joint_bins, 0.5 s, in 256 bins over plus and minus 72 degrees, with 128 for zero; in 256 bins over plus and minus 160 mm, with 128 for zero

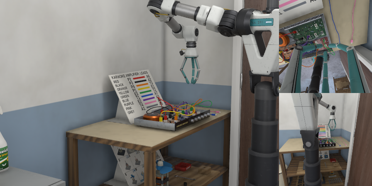R joints 122 54 85 110 -102 -64 48, -131 -596 1050, 0 3 -100, -87 50 1, 24, tips 0 -19 199, 16 9 199, -16 9 199. Torso joints 496. Base. Camera 1673 1065 1345, -64 -76 -15, -76 64 0

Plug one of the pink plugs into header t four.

134 150 116 113 128 123 53 36 128 128 128 128 128 128 128 128 128 128 128 128 128
